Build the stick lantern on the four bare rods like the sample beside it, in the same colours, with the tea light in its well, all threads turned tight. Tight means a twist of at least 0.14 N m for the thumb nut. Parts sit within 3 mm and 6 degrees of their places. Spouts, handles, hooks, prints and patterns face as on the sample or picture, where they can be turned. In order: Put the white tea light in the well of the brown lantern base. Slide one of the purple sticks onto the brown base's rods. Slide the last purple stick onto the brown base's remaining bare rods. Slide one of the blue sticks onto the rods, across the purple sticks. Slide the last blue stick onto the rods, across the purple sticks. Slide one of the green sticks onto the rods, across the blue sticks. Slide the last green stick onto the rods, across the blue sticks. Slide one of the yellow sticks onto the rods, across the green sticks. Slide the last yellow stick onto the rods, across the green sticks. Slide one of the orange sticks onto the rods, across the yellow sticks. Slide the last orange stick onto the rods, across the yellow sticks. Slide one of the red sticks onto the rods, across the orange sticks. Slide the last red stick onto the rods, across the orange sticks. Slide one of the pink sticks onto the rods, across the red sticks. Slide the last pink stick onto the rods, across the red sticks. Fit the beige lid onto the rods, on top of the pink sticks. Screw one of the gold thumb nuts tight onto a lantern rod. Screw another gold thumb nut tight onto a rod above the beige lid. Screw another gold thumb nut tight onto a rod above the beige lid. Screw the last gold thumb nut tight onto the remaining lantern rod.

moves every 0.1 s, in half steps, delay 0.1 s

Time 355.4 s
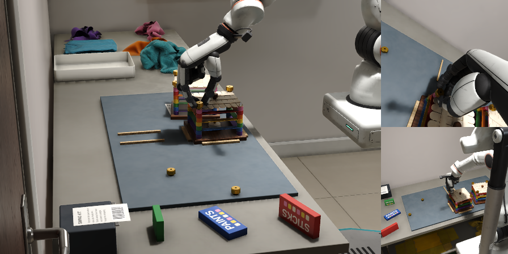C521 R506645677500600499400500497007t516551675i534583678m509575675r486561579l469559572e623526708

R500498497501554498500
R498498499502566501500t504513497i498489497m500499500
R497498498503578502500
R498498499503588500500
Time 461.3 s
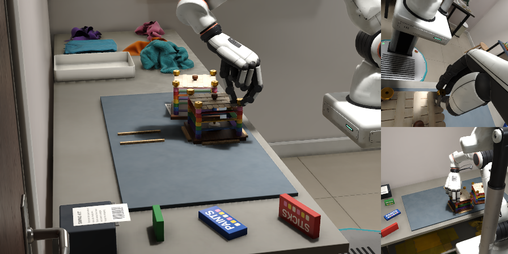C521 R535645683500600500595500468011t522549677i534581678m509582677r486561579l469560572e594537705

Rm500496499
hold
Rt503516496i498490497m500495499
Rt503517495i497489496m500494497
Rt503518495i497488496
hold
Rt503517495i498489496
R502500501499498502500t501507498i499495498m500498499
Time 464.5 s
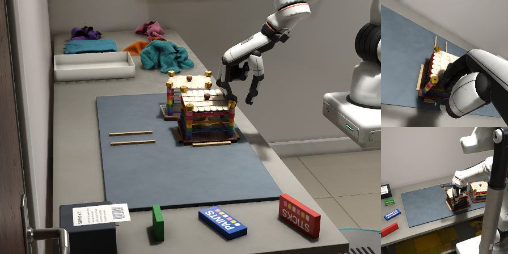C521 R536644682501600501401501511023t521543677i534586677m509588677r486557594l469556585e648524716

R498502499499464502500i500506502
R498502499499472502500i500506502m501504502
R498502499498476499500i501507501m501505502
R497504500498478499500m501506503
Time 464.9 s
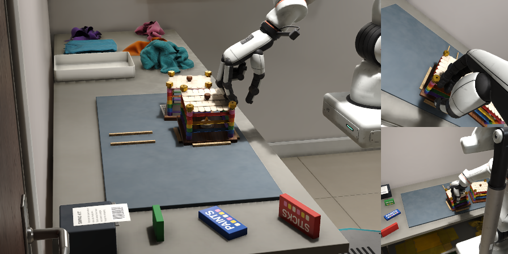C521 R536644682499600501401500486023t521543677i533588678m509586676r486557594l469556585e652524717

R497504498497480500500m501507503
R498504496497480500500i502506501m501509503
R498504496498480499500m500511504
R498504496498478499500i502506502
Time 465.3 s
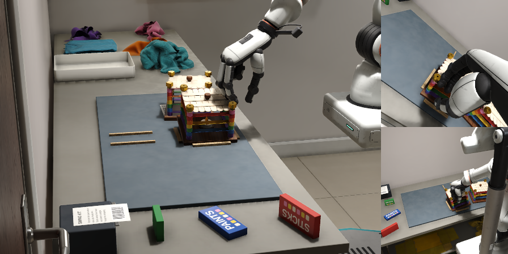C521 R536644683499600501404499471022t521543677i533589677m509584675r486557594l469556585e652524716

R498504496498476499500m500513505
R498504496498472499500m500515506
R498506496500468497500m501516506
R498506496500464497500i503505501m501517507
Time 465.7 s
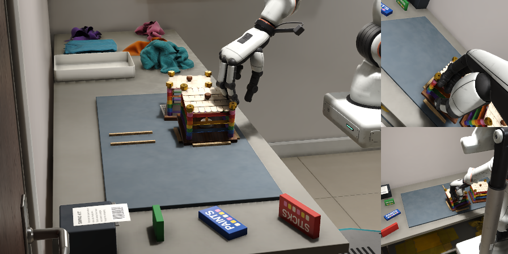C521 R536644683499600501411499454023t521543677i533590678m509584675r486557594l469556585e650524715

R496506495497456498500m501518507
R496508495497446498500i502504501m501519507
R495508496498436496500m501519507
R497508498498426496500i500504500m501519506
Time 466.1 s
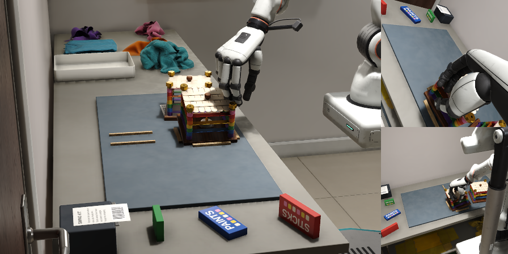C521 R536643683498600501433500426025t521543677i535591679m509588677r486557594l469556585e644524714

R497508498498414496500i500501500
R500510497498404496500i498497499m501520506
R500510497499398494500i499496499
R500512497502392494500m501520507
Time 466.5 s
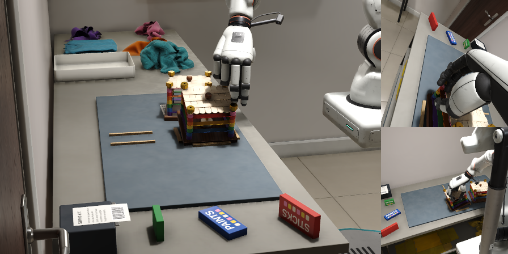C521 R536643683497600500492500400026t521543677i534592679m509589677r486557594l469556585e626525714

R497512498502390494500m500507503
R497502500502404494500m500494499
R500498500502444494500i499499500m500486496
R503498500501482496500m500487495
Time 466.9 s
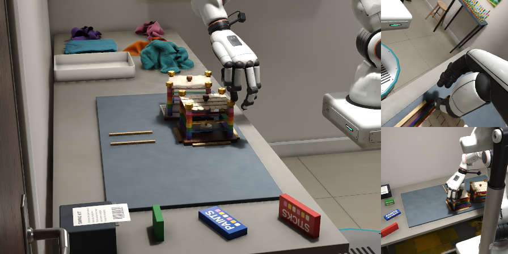C521 R535645683498600500561501421031t521543677i534590678m509601682r486557594l469556585e605531712

hold
Rm499496498
R502500501
Rm500499500
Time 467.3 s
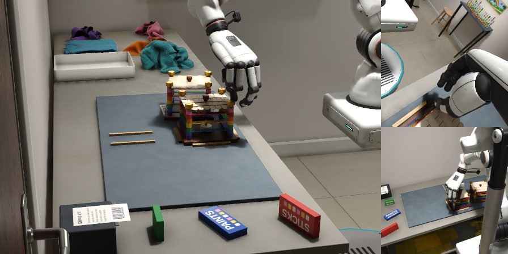C521 R535645683500600500564500423025t521543677i533589678m509590678r486557594l469556585e602533711

hold
hold
R503500502500504500500t500505500i500497500m500497500
R503500502500508500500t500506500i500496500m500495500
R502498501500508500500t500506500i500495500m500495500
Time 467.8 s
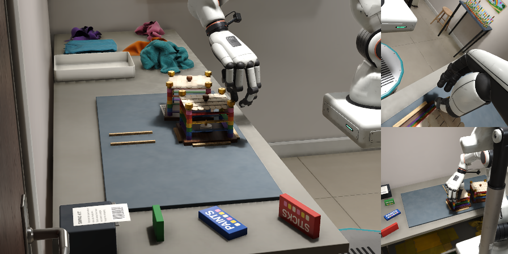C521 R536645683500600500562500422021t521546677i533588678m509588678r486557594l469556585e602533711

R500498503500508500500t500506500i500495500m500495500
R502498501500508500500t500505500i500495500m500495500
R502498501500508500500t500505500i500495500m500495500
R502498501499512502500t500506500i500495500m500495500
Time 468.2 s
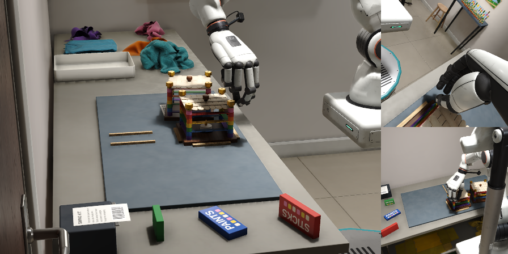C521 R536645683500600500557500418008t521553677i533582678m509582678r486557594l469556585e603532712

R502500501499522502500t500505500i500495500m500495500
R503498500500556500500t500505500i500495500m500495500
R503498500500590500500t500501499i500499500m500499500
R503496502500608503500t500505498i500498499m499498498r500500499l501500499
